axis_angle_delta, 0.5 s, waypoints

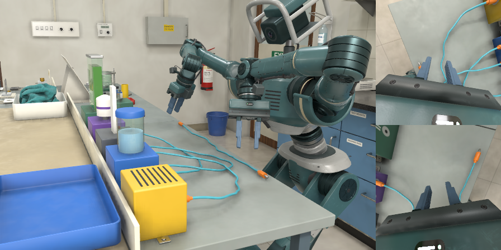R 354 -278 107, 22 -36 -91, -86 -51 0, 35. L 323 234 109, 22 36 -91, 86 -52 0, 35. Base. Camera 823 1032 393, -36 -90 -24, -93 37 1

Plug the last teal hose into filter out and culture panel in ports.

right position: -8.6 -10.9 -4.6; rotation: 0.00 0.02 -1.00 29.7
left position: -6.1 -4.0 -4.6; rotation: 0.00 0.01 1.00 30.1
base: 0.0 0.0 0.0
